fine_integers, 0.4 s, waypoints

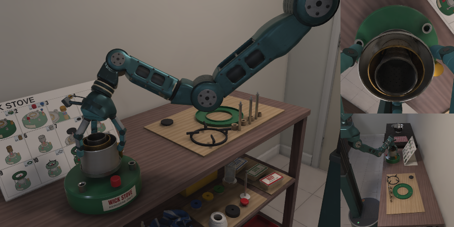R 433 458 166, 11 11 -99, 26 -96 -7, 110, tips 0 -66 153, 55 32 153, -53 31 153. Base. Camera -282 750 557, 72 -57 -39, -64 -77 -6
43271,45785,16578,-30173,-3984,-1911,11038,0,-6581,15263,5475,3161,15294,-5320,3072,15260,0,0,0

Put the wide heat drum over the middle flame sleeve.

43275,45793,16531,-30163,-3984,-1944,13131,0,-7527,15259,6499,3732,15297,-6455,3679,15255,2,0,-3
